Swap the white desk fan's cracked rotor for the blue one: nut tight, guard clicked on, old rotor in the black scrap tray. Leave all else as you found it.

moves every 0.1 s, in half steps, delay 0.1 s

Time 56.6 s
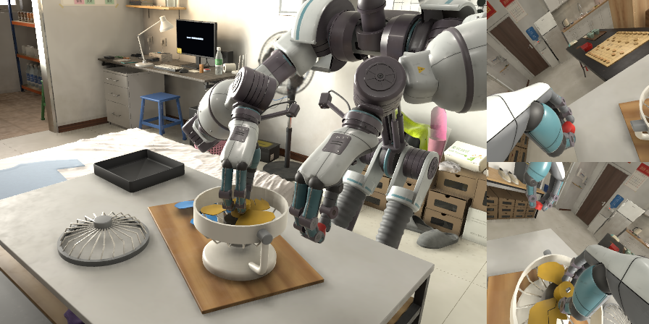C521 R501603471500600500462500407031t521531653i534583655m509582655e471600589 L534589414500600499566501575016t521461652i533425654m508425654e663506432

R498430504t503533489i498483494m499483493
R490442515500502500500t503532490i498483495m500484494
R477458533500506500500t502527492i498485496m500486495
R458478559500512500500t502529491m500485494
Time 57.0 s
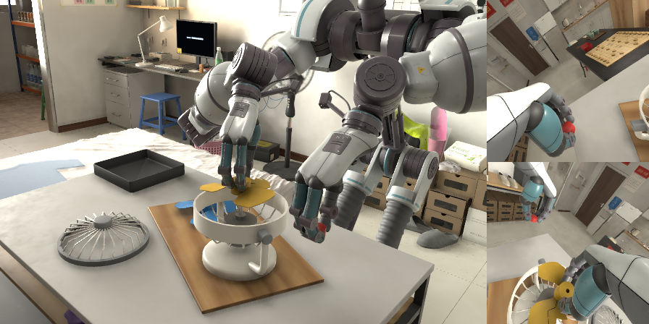C521 R499590473500600500461500408031t521531653i534582655m509582655e468594587 L534589414500600499566501575016t521461652i533425654m508425654e664507432

R445496579500516500500t503533489i497483495m499483493
R438506592500516500500t504536487i497481494m499481492
R437508593500516500500t504538487i497480494m499480492
R436508592500518500500e481496601
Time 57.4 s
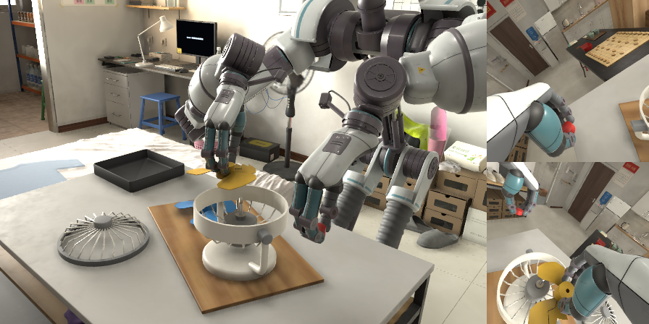C521 R490589486500600499453499412031t521531653i534583655m509582655e465595600 L534589414500600499566501575016t521461652i533425654m508425654e664507432

R437508591503518499500e481492601
R437508591503518499500e487490602
R437508591502518501500e493488604
R437510591500518500500e498486608
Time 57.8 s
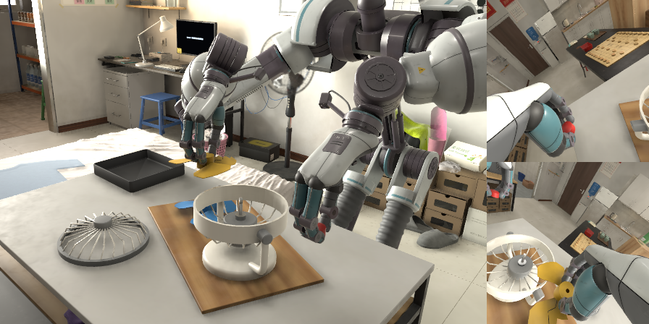C521 R475590507500600499441500419031t521531653i534582655m509582655e461594626 L534589414500600499566501575016t521461652i533425654m508425654e664507432

R438516592500518500500e501484610
R439522590500518500500
R438526587502516501500
R438528587502516501500
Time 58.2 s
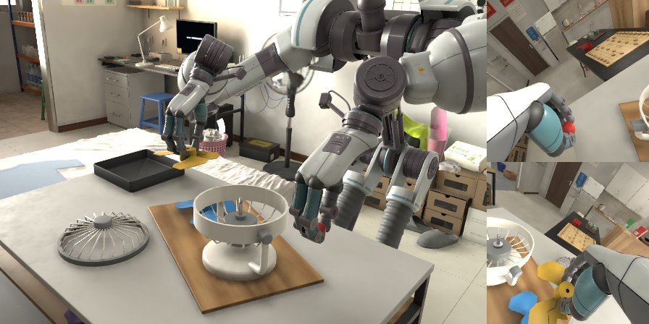C521 R464593523500600499433499426031t521531653i534582655m509582655e462592644 L534589414500600499566501575016t521461652i533425654m508425654e664507432

R438530589503518499500
R439530590500518500500
R440528588500518500500
R440528588502516501500e523438608
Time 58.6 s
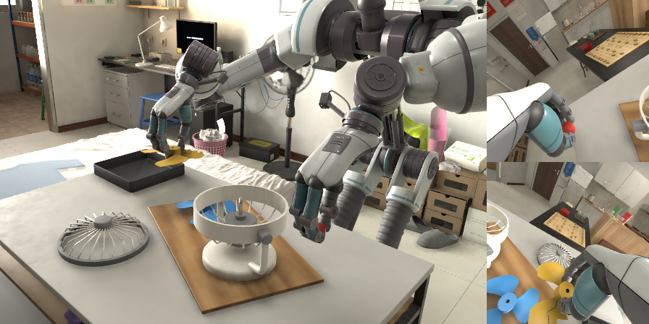C521 R450600544500600499423500436031t521531653i534582655m509582655e467583673 L534589414500600499566501575016t521461652i533425654m508425654e664507432

R438528589502516501500
R438530589500518500500
R441530586500518500500
R449524577500516500500
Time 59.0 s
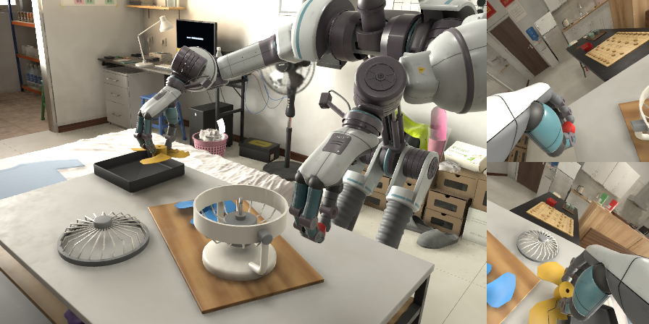C521 R438606562500600500416500445031t521531653i534582655m509582655e472567693 L534589414500600499566501575016t521461652i533425654m508425654e664507432

R454520566500512500500
R459518558500512500500e510408549
R466516550502510501500e501398535
R473512537502508501500e501424523
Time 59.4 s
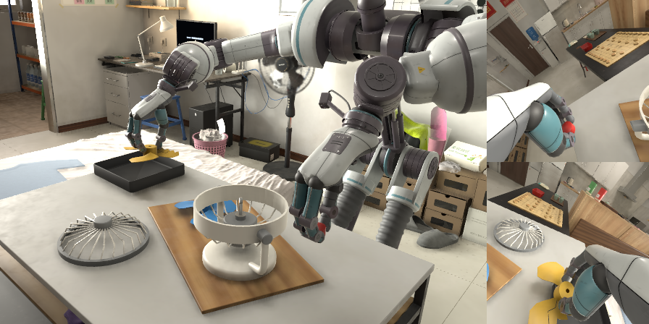C521 R429610575500600500412500453031t521531653i534582655m509582655e474549703 L534589414500600499566501575016t521461652i533425654m508425654e664507432

R478510531502506501500e510474519
R478512531500506500500e523528520
R476512535500506500500e529546518
R467514548500510500500e539560524
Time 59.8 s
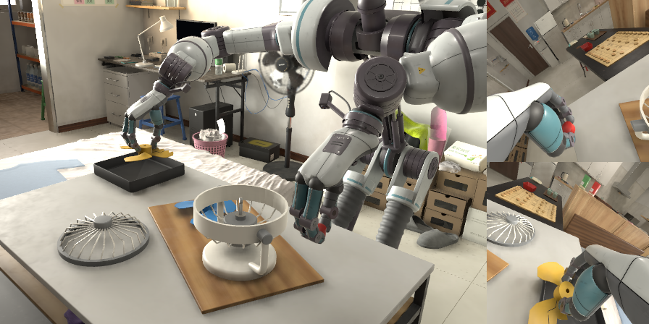C521 R425612581500600500410500456031t521531653i534582655m509582655e476547705 L534590414500600499566501575016t521461652i533425654m508425654e664507432

R454520568499514502500e552568526
R448536579500514500500e561584527
R451542573502514501500t505538486i497480493e552572517
R466536550502510501500e532544508
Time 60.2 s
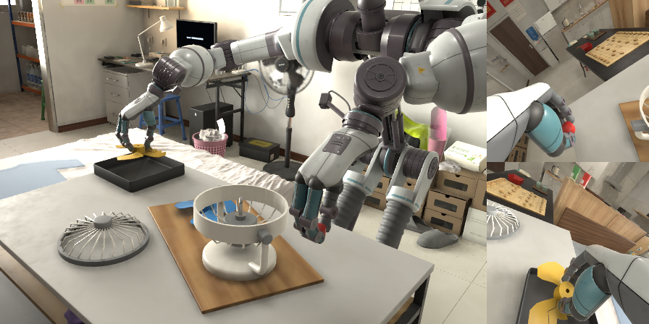C521 R415618595500600499406500465031t521531653i535582655m509582655e489565711 L534589414500600499566501575016t521461652i533425654m508425654e664507432

R484516521
hold
R502500496
hold
